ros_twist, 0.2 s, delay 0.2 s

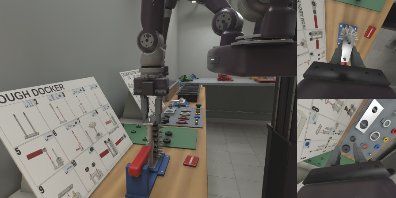R 366 -350 167, 1 -1 -100, -80 -60 0, 41. L 332 146 152, 0 0 -100, -99 11 0, 29. Base. Camera 246 719 326, 16 -97 -19, -99 -16 -2

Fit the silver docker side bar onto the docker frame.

right_twist: {linear: {x: 0.000, y: 0.000, z: 0.000}, angular: {x: 0.00, y: 0.00, z: 0.00}}
right_gripper: {position: 0.041}
left_twist: {linear: {x: 0.000, y: 0.000, z: 0.000}, angular: {x: 0.00, y: 0.00, z: 0.00}}
left_gripper: {position: 0.042}
cmd_vel: {linear: {x: 0.000, y: 0.000}, angular: {z: 0.00}}
